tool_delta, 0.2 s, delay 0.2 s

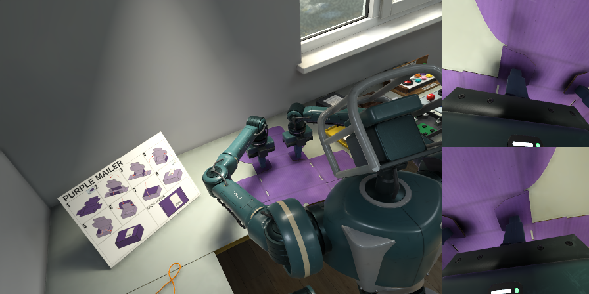R 162 872 987, 0 100 0, 97 0 23, 0. L 8 874 957, 1 100 1, 97 -1 24, 0. Base. Camera 1698, -12 61 78, 98 19 0

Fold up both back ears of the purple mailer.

R507491509500500495501 L502491508500500495501 B500500500
